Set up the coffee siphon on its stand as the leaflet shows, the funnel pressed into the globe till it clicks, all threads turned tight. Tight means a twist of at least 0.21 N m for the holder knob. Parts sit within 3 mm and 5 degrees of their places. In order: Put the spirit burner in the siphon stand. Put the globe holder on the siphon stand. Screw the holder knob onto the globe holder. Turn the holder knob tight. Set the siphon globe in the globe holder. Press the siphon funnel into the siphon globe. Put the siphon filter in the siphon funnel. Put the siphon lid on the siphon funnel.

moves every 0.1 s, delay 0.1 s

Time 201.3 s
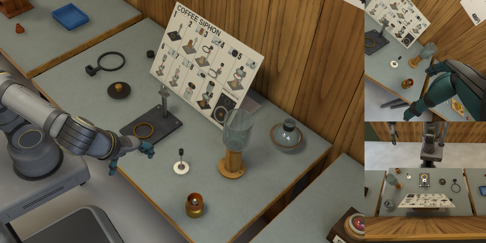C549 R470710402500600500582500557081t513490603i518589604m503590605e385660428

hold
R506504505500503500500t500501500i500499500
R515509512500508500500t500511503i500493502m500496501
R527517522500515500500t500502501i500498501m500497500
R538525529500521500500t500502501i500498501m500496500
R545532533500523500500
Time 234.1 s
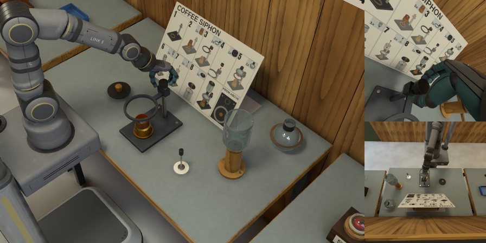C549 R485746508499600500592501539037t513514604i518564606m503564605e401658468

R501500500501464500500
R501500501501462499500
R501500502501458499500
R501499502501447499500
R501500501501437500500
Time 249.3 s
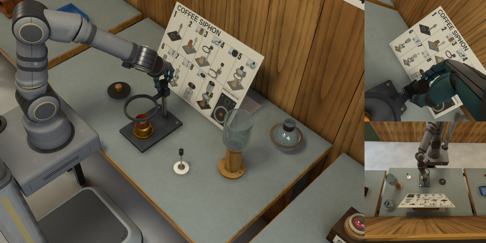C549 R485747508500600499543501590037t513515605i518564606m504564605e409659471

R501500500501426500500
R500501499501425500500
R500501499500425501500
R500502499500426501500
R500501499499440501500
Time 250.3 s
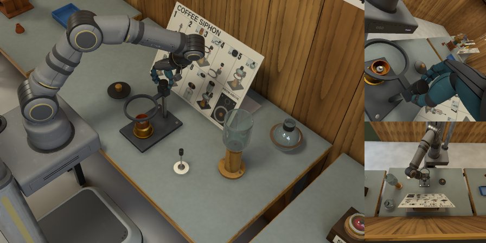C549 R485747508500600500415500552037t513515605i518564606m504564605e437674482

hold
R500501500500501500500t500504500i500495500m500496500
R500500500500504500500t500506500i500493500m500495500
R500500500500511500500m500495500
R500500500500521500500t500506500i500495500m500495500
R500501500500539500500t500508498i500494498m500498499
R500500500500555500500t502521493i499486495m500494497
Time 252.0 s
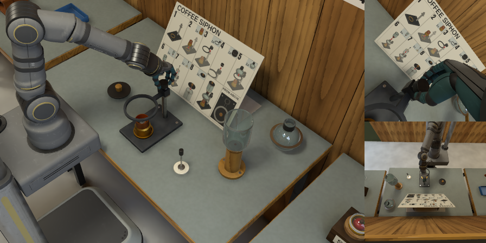C549 R485747508499600499574501567024t512522604i518559606m503558605e405659469

R500500501500530500500t503511497m501497499
R500500501500530500500
R500500501499531500500t503514497i500487497m500496499
R500500501499532499500t503516495i500485496m500495498
R500500501499533499500t503518494i500484495m500494498
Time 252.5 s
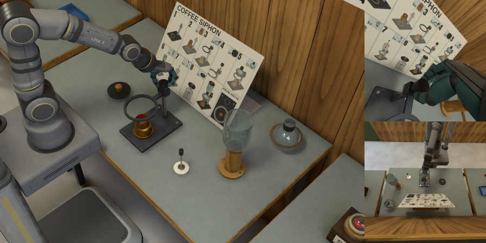C549 R485747508499600501596501529024t512521604i517559606m504558605e401658469

R501500500499540499500
R501500500499552500500t504517495
R501499500499563500500
R501499500498570499500t504519494i498483495
R501499500498573499500
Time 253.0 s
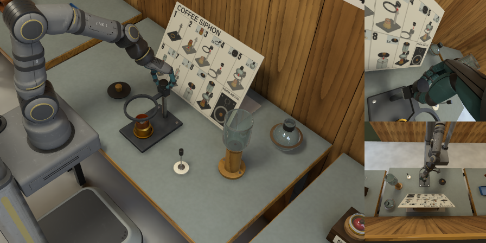C549 R485747508499600501595502469024t513521604i519558605m503557605e406659473

R501499501498574500500i499484495
R500499500499574500500i500485496m500496499
R500499500499574500500
R500499500499574501500t503518495i499486496
R500500500499574501500
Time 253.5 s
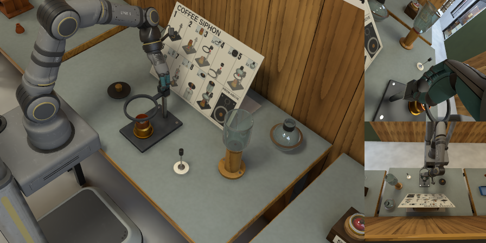C549 R485747508501600502524501403024t513521604i518558606m503557605e423666485

R501500500499561501500t503516495i499487496m500497499
R500499500499539501500t503516496
Rt503515496i499488497m501498499
hold
Rt503516496
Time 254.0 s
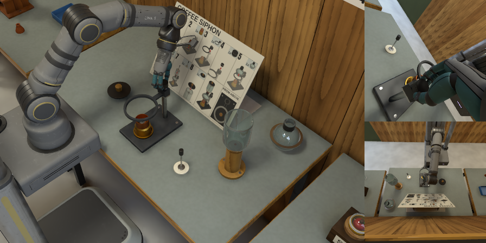C549 R485747508500600500452500412024t513520604i518558605m503557605e434675490

hold
R500500499500500500500
hold
R500500499500496500500t501508498i500493498m500499499
R500500500500489500500t500501500i500501500m500500501
R500500500500474500500t500499500m500501500
R501500500500455500500t500499500i500502500m500502500
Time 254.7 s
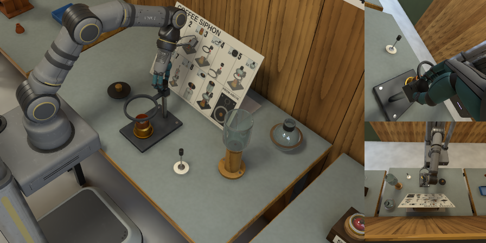C549 R485747508500600500456500410026t514519605i517559606m504557605e434675490

R501500500500439500500t500498500i500502500m500503500
R500500500500429500500t500497500i500503500m500503500
R500500500500426500500t499495500i500505500m500506500
R499500500500425500500i500503499m500504500
R499500500500426500500t499498500i500502500
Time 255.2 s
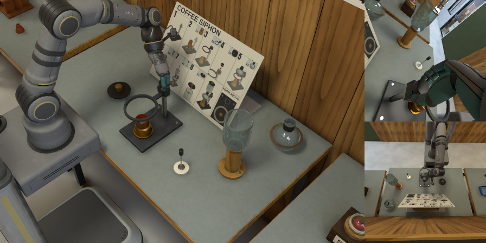C549 R485747508500600501530501404033t514516605i517563606m504561605e422666485

R499500500500426500500
R499501501500428500500
R499501500500433500500t500501500
R499501500501438500500
R500500500501449499500
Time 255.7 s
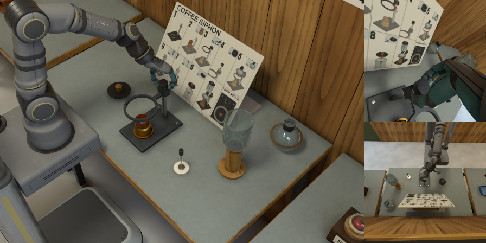C549 R485747508499600499599501483038t513514605i517565606m504564605e406659473

R501499500501458499500
R502499499501466499500
R502500499500469500500
R502500499500470500500
R502500500500468500500
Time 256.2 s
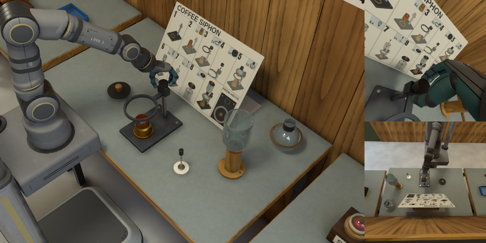C549 R485747508499600499592501538037t513515605i517565606m504564605e402658468

R501500500501465500500
R501500501501463499500
R501499501501459499500
R501499502501450499500
R501500501501439500500
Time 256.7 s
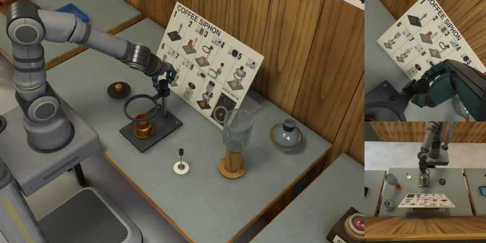C549 R485747508499600499563501577037t513515605i517565606m504564605e406659469

R501500500501430500500
R501501500501426500500
R500501500501425500500
R500501500500425500500
R500501499500426501500
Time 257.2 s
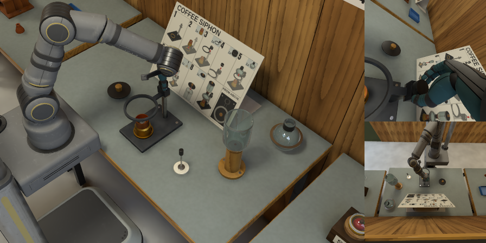C549 R485747508501600500473501596037t513515605i517565606m504564605e423664477

R500501499500431501500
R500501499500451501500
hold
hold
hold
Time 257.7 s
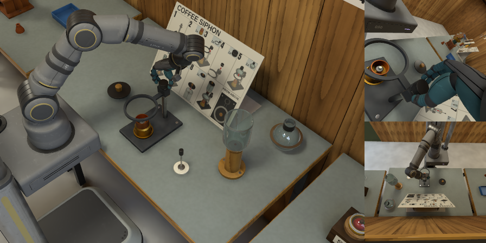C549 R485747508500600500415500553037t513515605i517565606m504564605e437674482

R500501500
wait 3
R500501500
hold
hold
Rt500504500i500495500m500497501
R500501500500503500500t500506500i500494500m500496501
R500501500500511500500i500494499m500495500
R500501500500521500500t500505500i500495500m500494500
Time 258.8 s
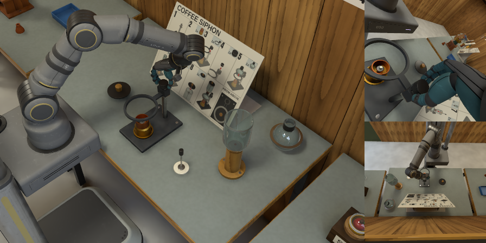C549 R485747508500600500415500553032t513517605i517561606m504562606e437674483

R500500500500539500500t500507498i500494499m500497499
R500500500500555500500t502522493i500486496m500494497
R500500500500567500500t505533486i499478492m500491496
R500500500500572500500t505531487i499480492
R500499500500573500500i499479492m500491497
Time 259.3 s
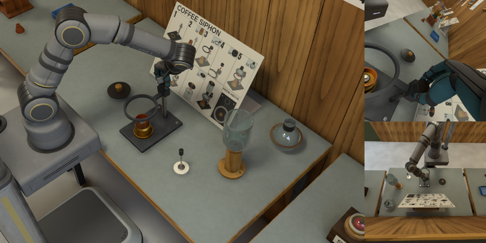C549 R485747508500600500446501584024t511520604i518557605m504557604e429668478

R500499500500573500500t506529489i500480493m500492498
R499499500500572500500t505526491i499482494m500493498
R499500500500569500500t505521494i499485496m500495499
R499500500500559499500t505517496i498488497m500496499
R499500500500547499500t505514496i499489497m500497499
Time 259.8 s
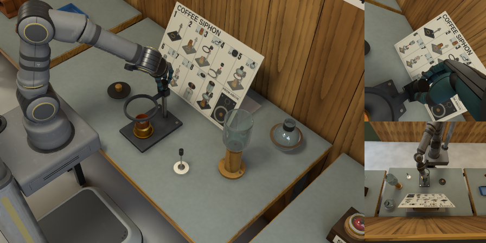C549 R485747508499600499542501591023t511521604i518558605m503557605e410659471

R500500500500537499500t504511497i499490497m500497499
R500500501500531499500t503509498i500491498
R500500501500530499500i500489497
R500500501500530499500t503515496i500485496m501495498
R500500501500531500500t503518495i499484496m501494498
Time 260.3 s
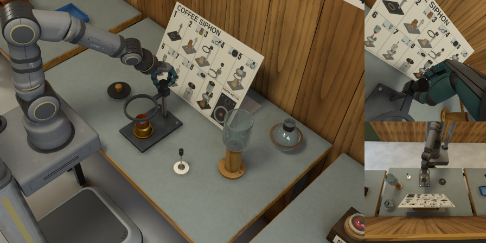C549 R485747508499600500589501545025t513521604i518559606m503558605e402658468

R500500501500531500500i499484495
R500500501499532500500t504518494
R500500501499537499500t505517495
R500500501499549499500
R501499501499561499500
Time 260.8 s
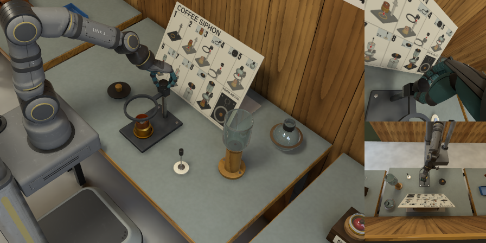C549 R485747508498600501600502503024t512522604i518559605m504558605e403658470

R501499501499569499500
R501499501499572499500
R501499501499574500500t503519494
R500499501499574500500
R500499500499574501500
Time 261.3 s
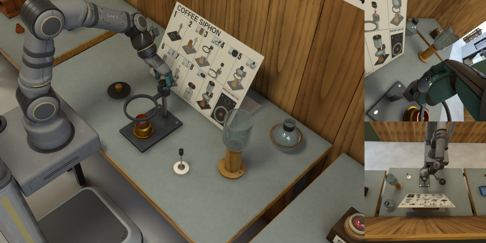C549 R485747508500600502564501423024t513521604i518558605m504557605e415662480

R500499500499574501500
R500500500499574501500
R500499500499565501500
R501499500499544501500
Rt503518495i499486496m500496499
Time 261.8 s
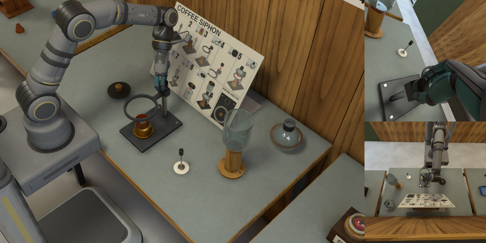C549 R485747508501600501468501405024t513521604i518558605m504557605e431673490

hold
R500499500
hold
Rt503515496i499488497m500496499
R500500500500494500500t501506499i500495499m500499500
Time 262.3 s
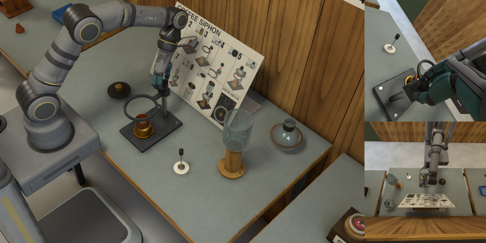C549 R485747508500600501451501413024t513521604i518558605m503557605e434675491

R500500500500486500500t500499500i500501500m500501500
R500500500500467500500t500499500e487488493
R500500500500449500500t500498500i500502500m500502500
R500500499500435500500t499498500i500502500m500503500
R500500500500428500500t499495500i500504500m500505500
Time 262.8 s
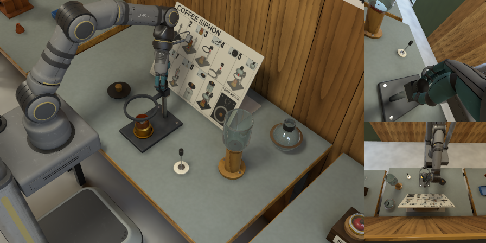C549 R485747508500600501486501401029t514518605i518561606m503559605e431672490

R500500500500426500500t499495500m500505500
R500500500500426499500i500502500
R500500500500426499500t500499500
R499500500500426499500
R499500500500430500500
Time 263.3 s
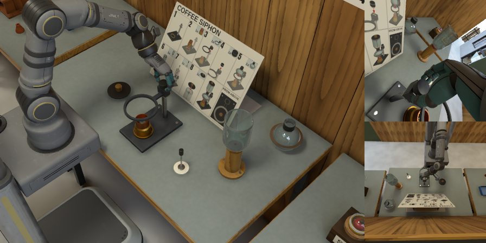C549 R485747508500600501577501436038t513514605i518564606m503564605e414662479

R499501500500434500500
R499501500500442500500
R500500499501452499500
R501499499501462499500
R502499499501468499500
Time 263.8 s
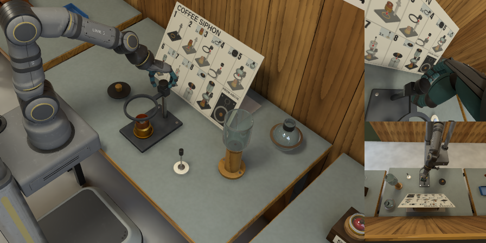C549 R484747508499600500599501515037t513514605i518564606m503564605e402659470

R502500500500470500500
R502500499500469500500
R502500500500467500500
R501500500500465500500
R501500501501464499500
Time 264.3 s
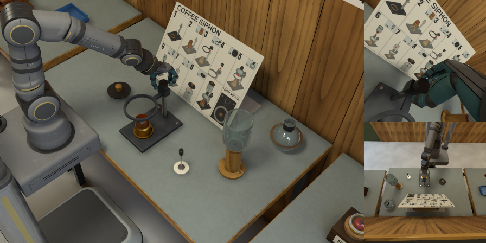C549 R485748508499600499583502555037t513514605i518564606m503564605e403659468

R501499502501460499500
R501500501501449499500
R501500501501438500500
R501500500501430500500
R501500500501426500500
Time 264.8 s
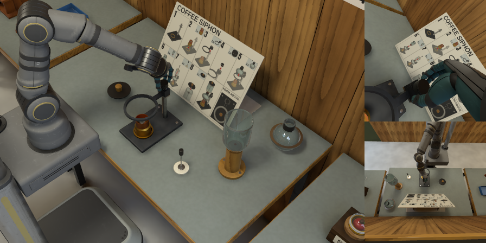C549 R485747508500600499532501595037t513514605i518564606m503564605e411660472

R500501500500425500500
R500501500500425500500
R500502499500426501500
R500501499500433501500
R500501499500454501500
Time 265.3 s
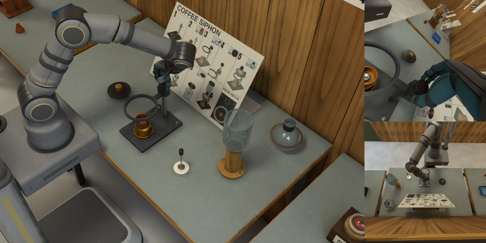C549 R485747508501600500435501576037t513514605i518564606m503564605e431669480

R500501500500475501500
hold
hold
hold
R500500500500502500500t500502500i500498500m500499500
R500500500500504500500t500508500i500492500m500493500
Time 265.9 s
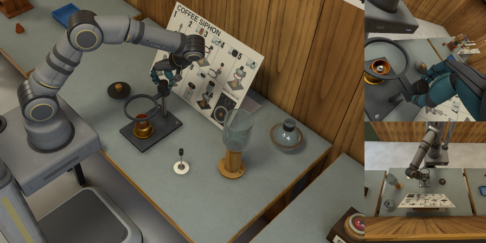C549 R485747508500600500414500552037t513514605i518564606m503564605e437675483

R500500500500511500500t500507500i500493500m500494500
R500500500500521500500t501511498i500493499m500496499
R500501500500539500500t502523493i500487496m500494498
R500500500500555500500t504535485i499479492m501490496
R500500500500567500500t505536484i499477491
